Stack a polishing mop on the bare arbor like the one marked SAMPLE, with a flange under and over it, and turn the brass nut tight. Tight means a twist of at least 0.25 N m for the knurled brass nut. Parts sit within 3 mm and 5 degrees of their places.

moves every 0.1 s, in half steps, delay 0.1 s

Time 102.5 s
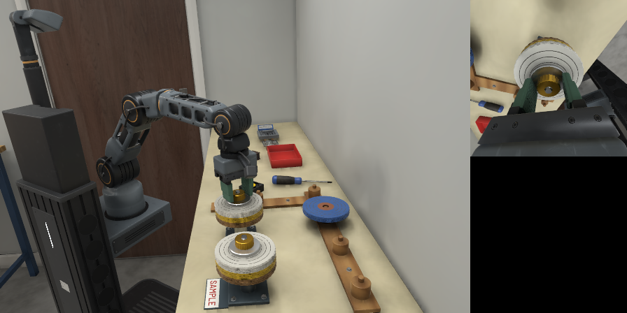C521 R494604452500600500418500442046e428554504

hold
R500500500500498500500
R500500500500500500462
hold
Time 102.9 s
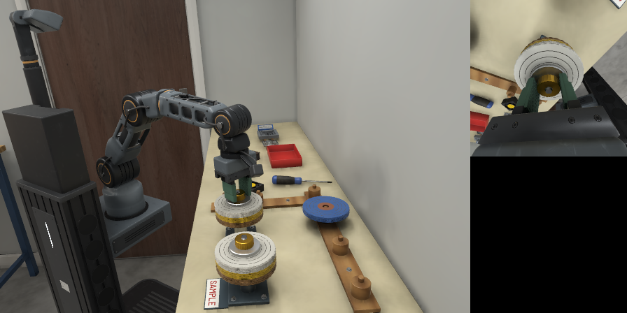C521 R494604452500600500423500436037e428554504

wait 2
R498500500500544500500
R498500500500586500500
R500500500500606500500
R500500500500608500500
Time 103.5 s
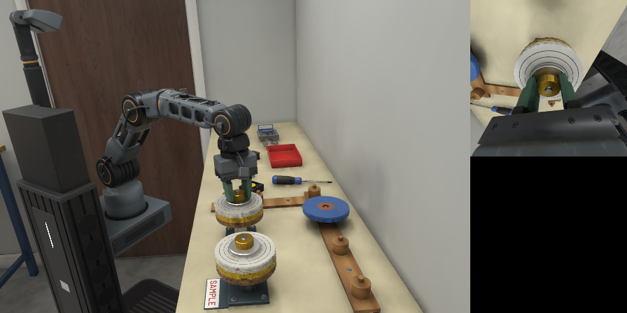C521 R494604452500600500404500471037e428554504

R500500500500608500500
R500500500500608500500
R500500500500606500500
R500500500500606500500
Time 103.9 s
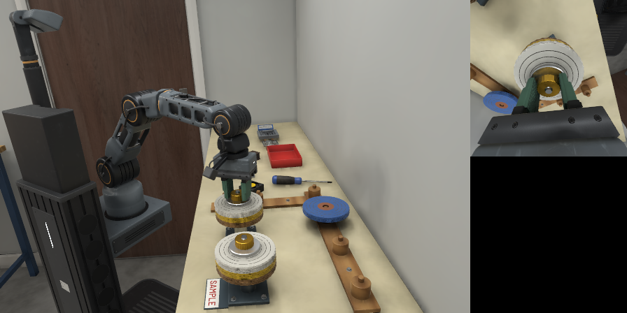C521 R494604452500600500412500547037e428554504

R500500500500608500500
R500500500500608500500
R500500500500608500500
R500500500500608500500
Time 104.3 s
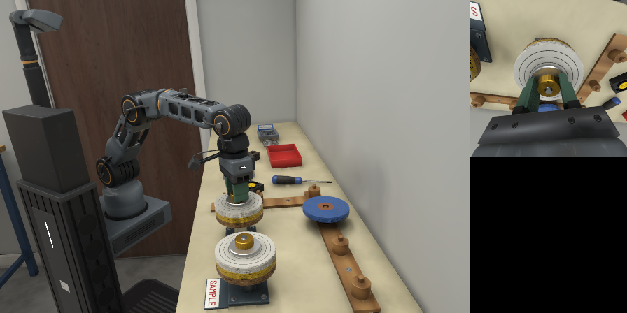C521 R494604452500600500470500595037e428554504

R500500500500608500500
R500500498500606500500
R500500498500606500500
R500500498500608500500
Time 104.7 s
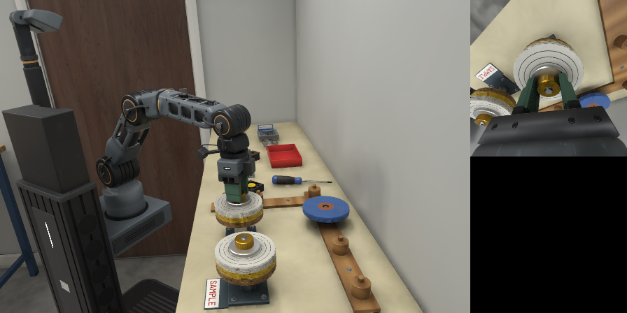C521 R494604453500600500546500589037e428554505

R500500498500608500500
R500500498500608500500
R500500498500608500500
R500500498500608500500
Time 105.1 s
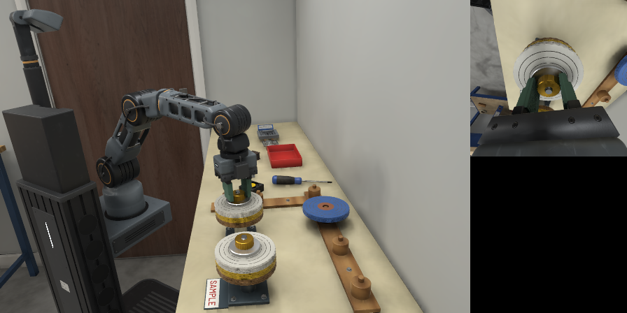C521 R494604453500600500595500530037e428554505

R500500498500608500500
R500500498500608500500
R500500498500608500500
R498500498500606500500
